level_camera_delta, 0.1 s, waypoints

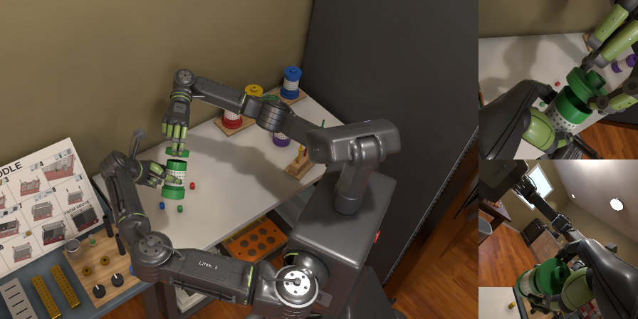R -128 1037 936, -14 76 -63, 6 -63 -77, 62, tips 15 9 124, 24 86 125, 6 86 125, -10 42 56, -22 42 51. L -135 1100 879, 85 52 -2, 33 -56 -76, 51, tips 16 -14 125, 23 -80 125, 4 -80 125, -10 -43 56, -22 -42 51. Base. Camera 2148, 4 75 66, 100 -5 0

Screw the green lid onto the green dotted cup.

R500503497500500499486t502531495i499485499m500484497r500500500l500500500 L495500504500502501486t506441471i498533491m501531489r500501500l501501501 B500500500
